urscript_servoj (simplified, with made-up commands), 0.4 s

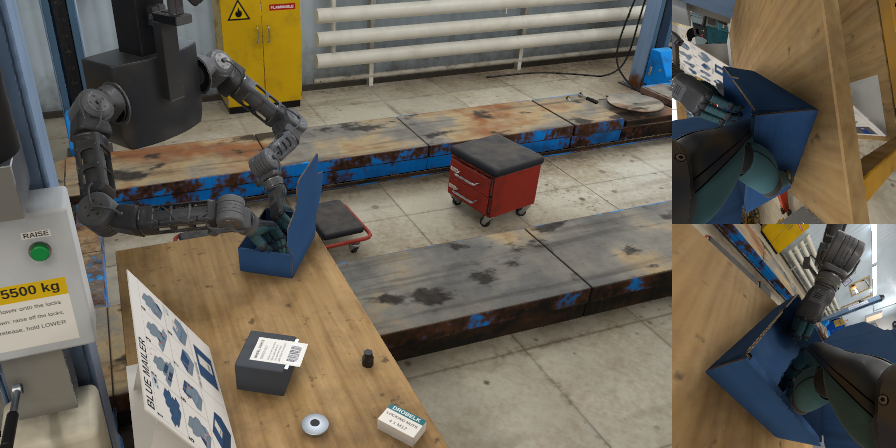R joints 43 34 -44 85 82 -69 -90, 593 -132 866, 43 11 -90, -33 94 -4, 0, tips 12 64 112, 21 61 123, 4 67 124, -13 64 122. L joints 39 33 -67 113 13 -68 -18, 524 68 845, 61 41 -68, -32 91 26, 4, tips 18 -42 122, 21 -62 125, 5 -60 123, -12 -55 120. Torso joints 336. Base. Camera 1614 -1296 1879, -49 71 -51, 82 57 1
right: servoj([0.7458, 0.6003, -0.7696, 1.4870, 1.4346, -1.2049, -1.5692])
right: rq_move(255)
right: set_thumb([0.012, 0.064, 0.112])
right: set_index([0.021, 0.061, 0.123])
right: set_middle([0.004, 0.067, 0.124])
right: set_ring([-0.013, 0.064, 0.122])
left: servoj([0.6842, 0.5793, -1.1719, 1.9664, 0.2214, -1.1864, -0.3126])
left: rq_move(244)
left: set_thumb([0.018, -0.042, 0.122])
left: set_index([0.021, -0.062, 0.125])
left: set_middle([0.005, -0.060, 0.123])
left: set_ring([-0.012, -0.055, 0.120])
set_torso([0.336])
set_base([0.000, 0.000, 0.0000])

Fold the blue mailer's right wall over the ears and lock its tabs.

right: servoj([0.7074, 0.5920, -0.7186, 1.3901, 1.5402, -1.2050, -1.6943])
right: set_thumb([0.015, 0.046, 0.122])
right: set_index([0.021, 0.058, 0.124])
right: set_middle([0.004, 0.061, 0.124])
right: set_ring([-0.013, 0.059, 0.122])
left: servoj([0.6717, 0.6046, -1.1774, 1.9832, 0.2071, -1.1632, -0.3164])
left: rq_move(255)
left: set_thumb([0.019, -0.066, 0.110])
left: set_index([0.020, -0.044, 0.119])
left: set_middle([0.004, -0.055, 0.121])
left: set_ring([-0.012, -0.054, 0.120])
set_torso([0.334])
set_base([0.000, 0.000, -0.0002])
